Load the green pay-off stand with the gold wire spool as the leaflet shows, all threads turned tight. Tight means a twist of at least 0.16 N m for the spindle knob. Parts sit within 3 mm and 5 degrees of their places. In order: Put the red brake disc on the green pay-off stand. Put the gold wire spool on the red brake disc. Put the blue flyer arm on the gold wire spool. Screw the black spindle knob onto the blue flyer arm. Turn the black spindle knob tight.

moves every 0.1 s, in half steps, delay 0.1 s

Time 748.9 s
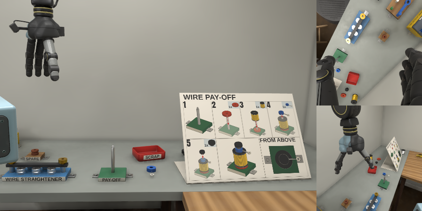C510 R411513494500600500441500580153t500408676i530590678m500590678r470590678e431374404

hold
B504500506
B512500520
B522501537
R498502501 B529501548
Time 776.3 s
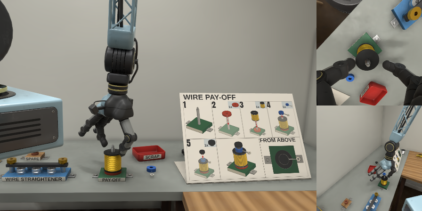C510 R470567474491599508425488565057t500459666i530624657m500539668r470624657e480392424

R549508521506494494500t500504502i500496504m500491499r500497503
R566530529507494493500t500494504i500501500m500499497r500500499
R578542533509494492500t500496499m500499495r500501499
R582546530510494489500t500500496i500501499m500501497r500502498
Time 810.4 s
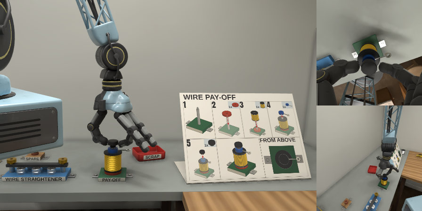C510 R470567473502600499596498472040t500468658i530624657m500530660r470625657e428393447

R499498498498390501500
R500500500498392501500
R500500500498392501500
R502500499498392501500
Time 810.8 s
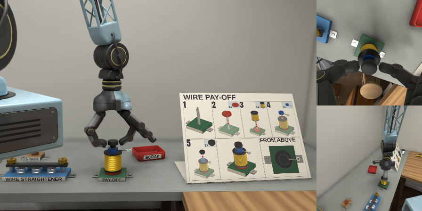C510 R470567473502600500586498551040t500468658i530624657m500530660r470625657e438391443

R500498500498390501500
R500500500498390501500
R500500500498392501500
R501500497497392502500
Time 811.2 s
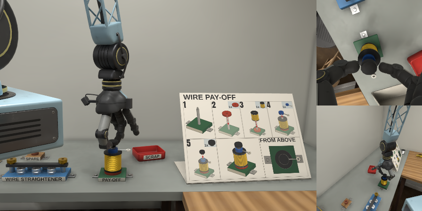C510 R470567473502600500521500598040t500468658i530624657m500530660r470625657e447390439

R502500499498392501500
R500500500498392501500
R500500500498392501500
R500500500498392501500
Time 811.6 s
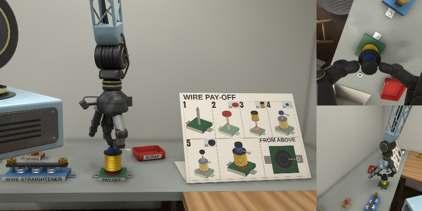C510 R470567473502600499443502582040t500468658i530624657m500530660r470625657e456389436

R500500500498392501500e536502486
R500500500498390501500
R500500500498390501500
R502500499498392501500
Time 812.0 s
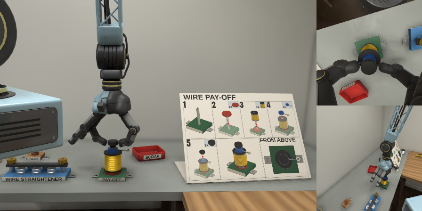C510 R470567473502600499401502514040t500468658i530624657m500530660r470625657e465390432

R502500499498392501500
R499500498498392501500t500503500m500498500
R500500500498390501500t500505500m500495500
R500500500498404501500
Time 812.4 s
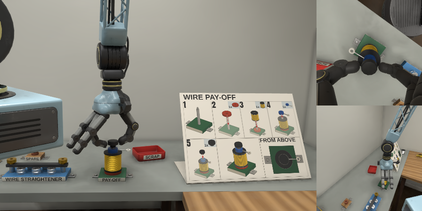C510 R470567473502600499422501438038t500469658i530624657m500529660r470625657e475392428

R500500500500446500500t500504500m500495500
Rt500503500m500499500
Rt500499500m500499500
R500500500t500505497i500498502m500489495r500496504
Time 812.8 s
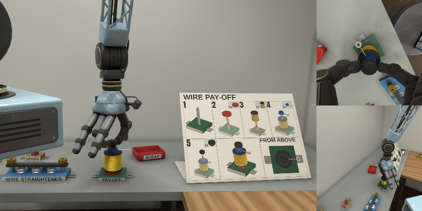C510 R470567473502600499448501415031t500472658i530624657m500526660r470625657e481394425

R500500500500512500500t500511494i500494505m500479490r500493506
R500500500500552500500t500515492i500492507m500475486r500493506
R500498500503590501500i500492506r500492506
R501498502502604499500t500516493i500492506m500475487r500492506
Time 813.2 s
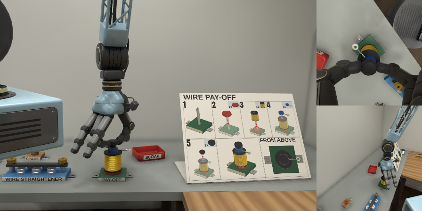C510 R470567473502600499428501431027t500473657i530619662m500523659r470618662e480393426

R501498502502606499500i500492506r500492506
R501498502502606499500i500492505r500492505e448488522
R500498500502606499500t500514493i500492505m500476488r500492505
R500498500502604499500r500492505
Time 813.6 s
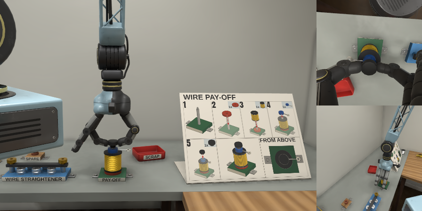C510 R470567473502600500400502502027t500474657i530608670m500524659r470608669e469391431

R500498500502604499500t500513493i500494504m500477488r500492505
R500498500502606499500t500513494i500494503m500478489r500493504
R501498502502606499500i500496502
R502498499502604499500
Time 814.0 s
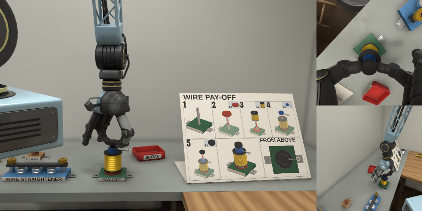C510 R470567473502600500431501572027t500474657i530601674m500524659r470600674e460390434

R502498499500604500500t500512494i500497501r500498501
R502498499500606500500
R502498499502606499500i500497501m500479490
R502498499502604499500i500497501r500499500
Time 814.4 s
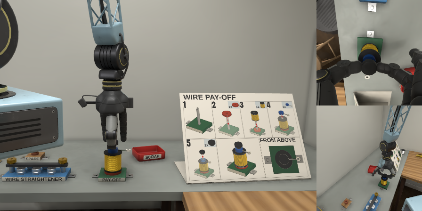C510 R470567473502600499502501600027t500474657i530597675m500524660r470598675e452389438

R502498499502604499500e454502518
R502498499502604499500i500498501r500499500
R502498499502604499500m500480490r500498501
R502498499502604499500
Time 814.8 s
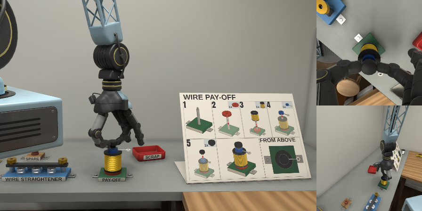C510 R470567473502600499572499569027t500474657i530595676m500524660r470596676e443390441

R502498499502606499500
R502498499502606499500t500511495
R502498499502604499500
R502498499502604499500
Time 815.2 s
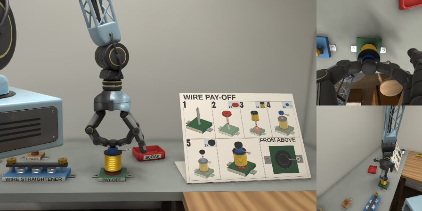C510 R470567473502600499600498498027t500473658i530594676m500523660r470595677e434391445

R502498499502604499500
R499498498502604499500m500481491
R500498500502604499500e439520520
R500498500502602499500
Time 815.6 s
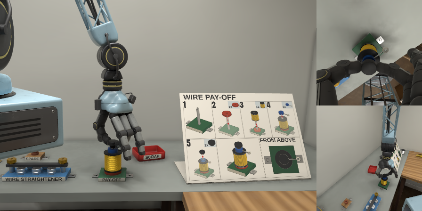C510 R470567473501600499569499428027t500473658i530594676m500523660r470595677e424394449

R500498500502600499500t500511495m500482491
R500498500502598499500
R500498500502596499500
R500498500502594499500
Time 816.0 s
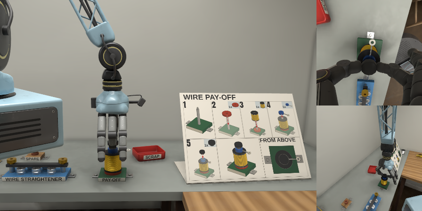C510 R470567473501600500502500400027t500474658i530594676m500524660r470595677e413399453

R500498500502592499500t500509496m500483492e447528518
R500498500500568500500t500505498m500491496
R501498502500530500500t500500499m500499500
R503500501500506500500t500499500m500501500
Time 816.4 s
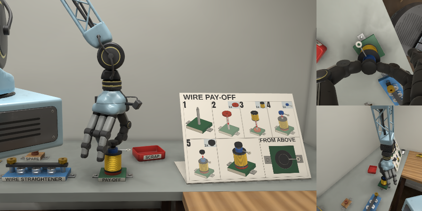C510 R470567473501600499448500415028t500473658i530594676m500524661r470595677e403404456

hold
Rt500499500
Rt500498500m500500499
Rt500494500i500504498m500504499r500504498
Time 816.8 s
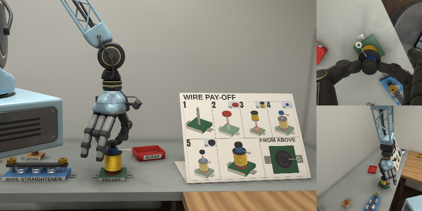C510 R470567473502600499447500415031t500472658i530594676m500526661r470595677e403404456

Ri500516491m500505499r500516491
Rt500497500i500520489r500522486
Ri500520488m500501500r500521486
Ri500515489r500514490
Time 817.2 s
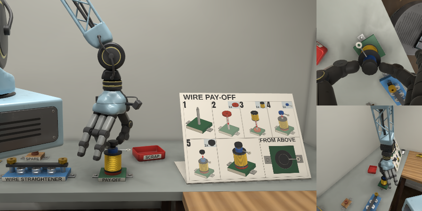C510 R470567473502600499448500415040t500467658i530611668m500531660r470611667e403404457

Ri500510492r500509494
Rr500505496
Ri500503497
Ri500501499r500501499
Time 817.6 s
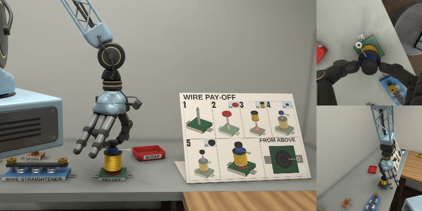C510 R470567473502600499448500415040t500467658i530624658m500530660r470623659e403404457

R500500500500490500500i500501499r500504497
R500500500500476500500i500504496
R499500498500452500500i500503497r500502498
R499500498498426501500i500503497
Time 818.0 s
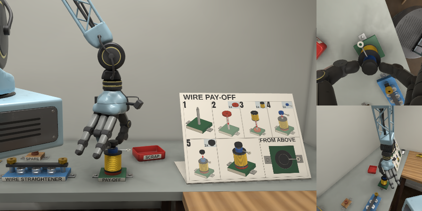C510 R470567473502600500459500409040t500467658i530623659m500530660r470624657e404404456

R500500500498410501500i500504497
R501500502498404501500e542480484
R500500500498404501500i500502498
R500498500498402501500
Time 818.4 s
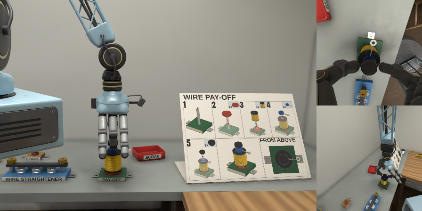C510 R470568473502600499524499403040t500467658i530625657m500530660r470625657e413399453

R502498499498400501500
R502500499498398501500
R499500498498396501500
R500500500498392501500
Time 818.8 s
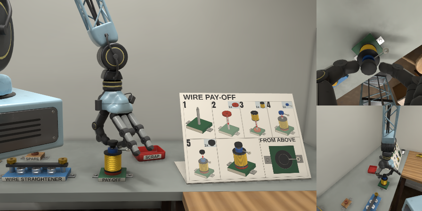C510 R470568473502600499584498446040t500467658i530625657m500530660r470625657e424395449

R500500500498390501500
R500498500498390501500
R500498500498390501500
R499500498498390501500
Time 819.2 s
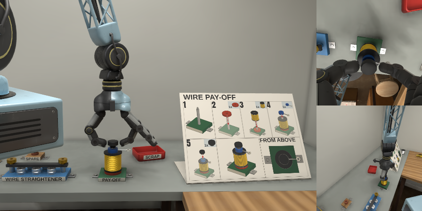C510 R470567473502600499597498525040t500467658i530625657m500530660r470625657e435392445

R500500500498388501500
R500500500498388501500
R500500500498390501500
R502500499497390502500
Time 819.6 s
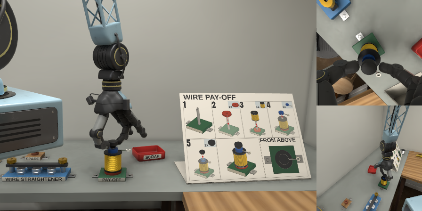C510 R470567473502600500546499589040t500467658i530625657m500530660r470625657e444390441

R502500499497390502500
R500500500498390501500e536498486
R499500498498390501500
R499500498498390501500
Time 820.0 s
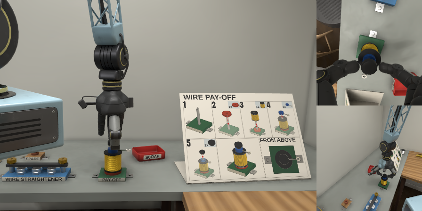C510 R470567473502600499466501594040t500467658i530625657m500530660r470625657e453390438

R502500499498388501500
R502500499498388501500
R500500500498390501500
R500500500498390501500
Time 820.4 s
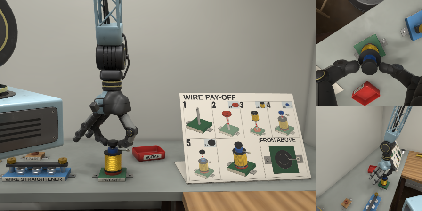C510 R470567473502600499407502538040t500467658i530625657m500530660r470625657e462390434

R500500500498390501500e545506481
R500500500498390501500
R500500500498390501500
R500500500498390501500
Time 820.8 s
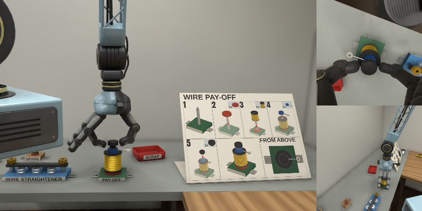C510 R470567473502600499410502457040t500467658i530625657m500530660r470625657e472391430

R500500500498392501500
R500500500498396501500t500504500m500497500
R500500500498398501500t500505500m500495500e548516478
R500500500498414501500t500505500m500495500
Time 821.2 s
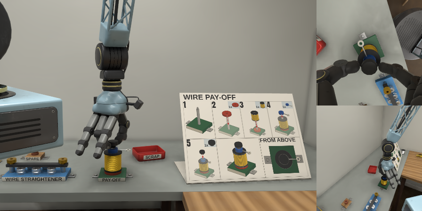C510 R470567473502600499468500405037t500469658i530625657m500529660r470625657e483395425

R500498500500454500500t500504500m500495500
Rm500499500
R500500500500500500500t500499499m500497498
Rt500506496i500495505m500487493r500495504
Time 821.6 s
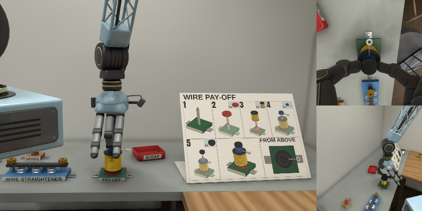C510 R470567473502600499497499400031t500472658i530625657m500526660r470625657e488396422

Rt500512493i500493506m500478488r500493506
R498500501500516500500t500514493i500493506m500475487r500493506
R498498501501554502500t500515493i500492506m500475487r500492506
R500498500503588501500i500492506r500492506
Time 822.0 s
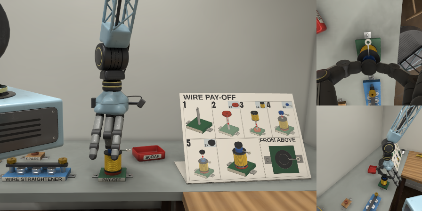C510 R470568473502600499488499401027t500474656i530618663m500523659r470618662e488397423

R500498500502606499500i500492506r500492506
R500498500501608497500t500515493i500492505r500492505
R500498500502608499500i500492505m500476488r500492505
R500498500502608499500t500514493i500493504r500492505
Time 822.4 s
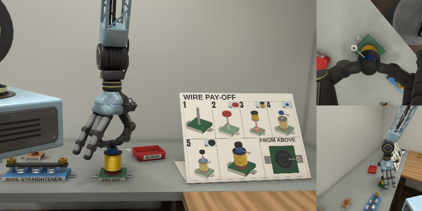C510 R470568473502600499423501437026t500474657i530608670m500523659r470608670e478393427

R501498502502608499500i500493504m500477488r500492505
R501498502502608499500
R500498500502606499500t500513494i500495502m500478489r500497501
R500498500502606499500i500496502r500499500
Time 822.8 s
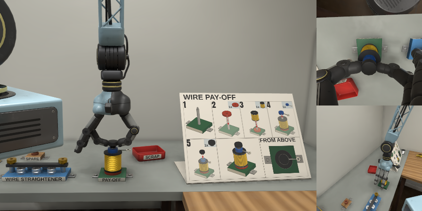C510 R470568473502600500401502512027t500474657i530601674m500523659r470600675e468391431

R502498499502608499500i500496501r500499500
R502498499500608500500i500496502m500479490r500497501
R502498499500606500500i500497501r500496501e454498518
R502498499502606499500
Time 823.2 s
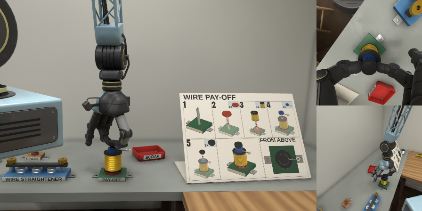C510 R470568473501600499440501580027t500474657i530596676m500524659r470597675e460390435

R500498500502606499500
R502498499502608499500t500512494m500480490r500499501
R502498499502608499500
R502498499502606499500t500514493m500476488
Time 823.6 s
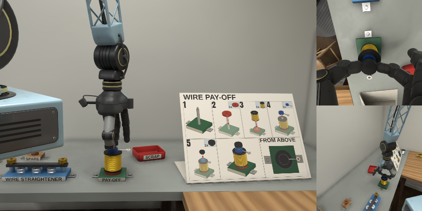C510 R470568473502600500515500599027t500474657i530594676m500523659r470595676e450390438

R502498499500606500500m500475487
R502498499500606500500t500516492m500474486
R502498499502606499500
R502498499502608499500m500474486
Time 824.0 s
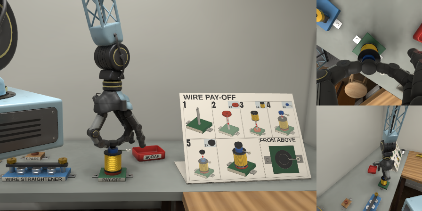C510 R470568473501600499581499558026t500474657i530594676m500523660r470594677e442390442

R502498499502608499500
R500498500502606499500
R499498498502606499500
R502498499502606499500
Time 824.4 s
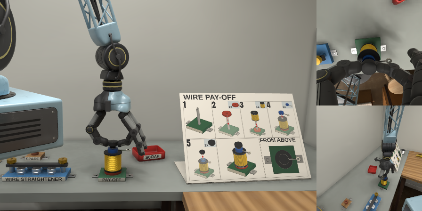C510 R470568473501600499598499482026t500474657i530594676m500523660r470594677e433392446

R500498500502606499500
R500498500502606499500e436520522
R500498500502604499500
R500498500502602499500
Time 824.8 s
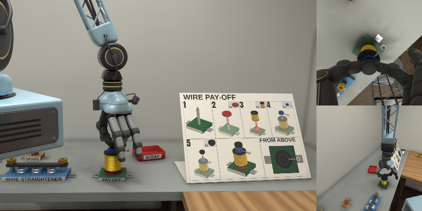C510 R470568473501600500556499417026t500474657i530594676m500523660r470594677e421396450

R502498499502600499500
R500498500502598499500
R500498500502596499500
R500498500502594499500e447528518
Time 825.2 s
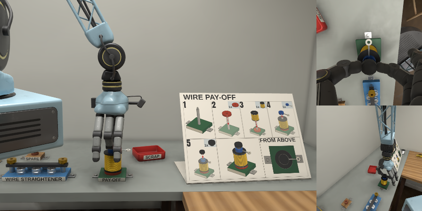C510 R470568473502600500486500401026t500474657i530594676m500523660r470594677e410400454

R501498502500570500500
R498498501500534500500
hold
hold
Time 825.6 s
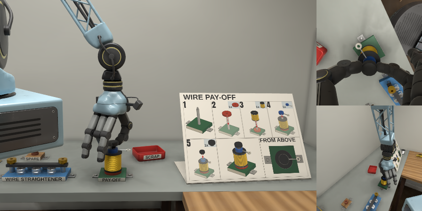C510 R470567473502600499448500415026t500475657i530594676m500523660r470594677e403405457

Rt500511495m500480490
Rt500503499m500494498
Rt500499500m500499500
Rm500500499
Rt500499499m500500499
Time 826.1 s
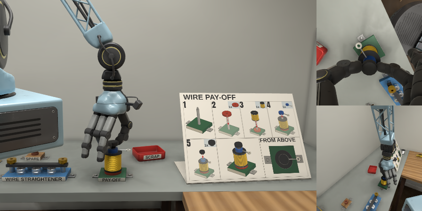C510 R470567473502600500448501415029t500473658i530594676m500525661r470594677e403404457

hold
Rt500497500m500502500
Rt500492501i500511494m500506499r500511494
Rt500488502i500517491m500509499r500517491
Rt500493501i500517491m500507500r500520488
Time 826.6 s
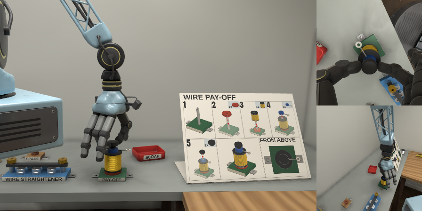C510 R470567473502600499448500415035t500470657i530596675m500528660r470596676e402405456

Rt500497500i500515490m500503500r500516489
Rt500501499i500514490r500514489
Ri500511491m500499500r500510492
hold
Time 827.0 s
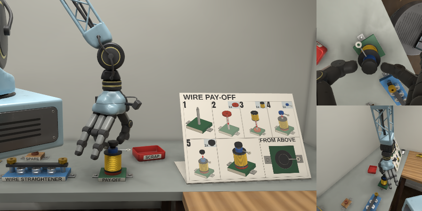C510 R470567473502600499448500415048t500464658i530617663m500534660r470618662e403405456

R502496499i500503497r500503498
R502478499
R500458500i500501499
R498434501
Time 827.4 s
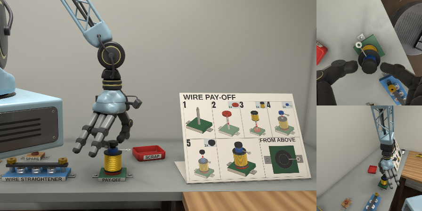C510 R470566473502600499448500415046t500464657i530624657m500533660r470625657e402403455

R500418500
R500412500
R500420500e468466447
R500438500
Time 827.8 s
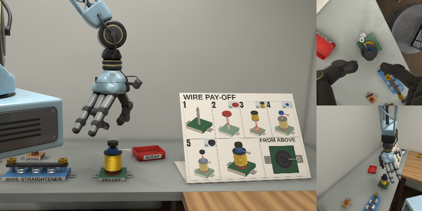C510 R470550473502600500448501415046t500464657i530624657m500533660r470624657e397394444

R500458500
R500480500
R500494500
hold
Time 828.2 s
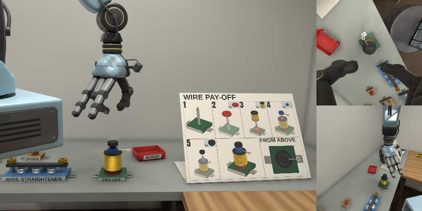C510 R470540473502600500448500415046t500464657i530624657m500533660r470624657e393390437

hold
hold
hold
hold
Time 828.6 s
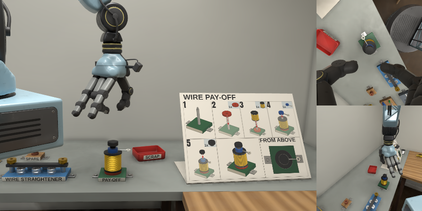C510 R470540473502600499448500415046t500464657i530624657m500533660r470624657e393390437

hold
hold
hold
R500500500
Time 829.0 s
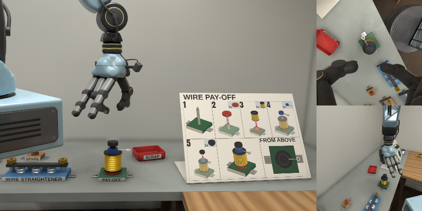C510 R470540473502600499448500415046t500464657i530624657m500533660r470624657e393390437

done
